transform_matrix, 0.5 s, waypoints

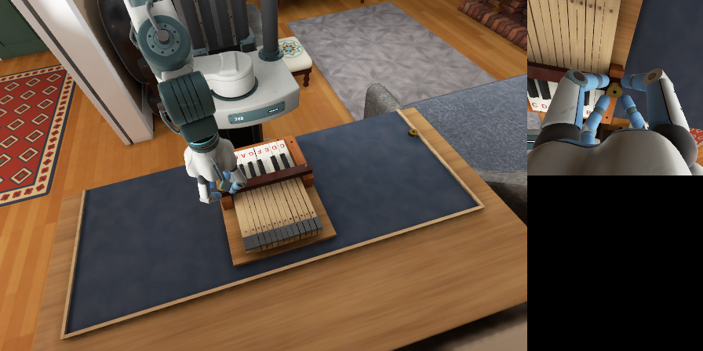R 406 -113 109, 0 0 -100, -57 -82 0, 35, tips 0 -27 158, 27 0 157, 0 27 157, -27 0 157. Base. Camera 751 -75 621, -55 11 -83, 29 96 -6
matrix: 0.824 -0.566 0.001 0.406 -0.566 -0.824 0.001 -0.113 0.000 -0.001 -1.000 0.109; gripper: 0.035; thumb: 0.000 -0.027 0.158; index: 0.027 0.000 0.157; middle: 0.000 0.027 0.157; ring: -0.027 0.000 0.157
base: 0.000 0.000 0.000

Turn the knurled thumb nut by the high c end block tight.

matrix: 0.843 0.538 0.000 0.406 0.538 -0.843 0.001 -0.113 0.001 -0.001 -1.000 0.109; thumb: 0.000 -0.028 0.157; index: 0.028 0.000 0.157
